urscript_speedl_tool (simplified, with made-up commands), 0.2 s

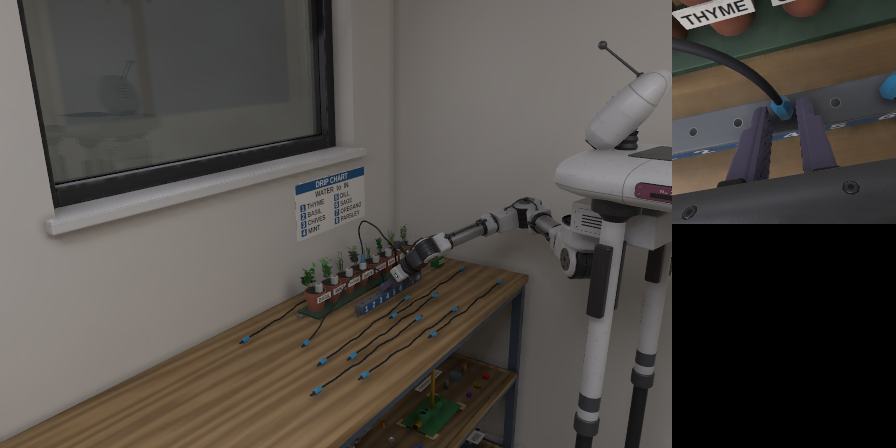R 150 750 1767, -55 72 43, 62 0 78, 21. Base. Camera 1660, -1 28 96, 100 3 0

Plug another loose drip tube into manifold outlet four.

speedl(in_tool([0.000, 0.000, 0.000, 0.00, 0.00, 0.00]), a=5)
rq_move(195)
set_base([0.000, 0.000, 0.00])
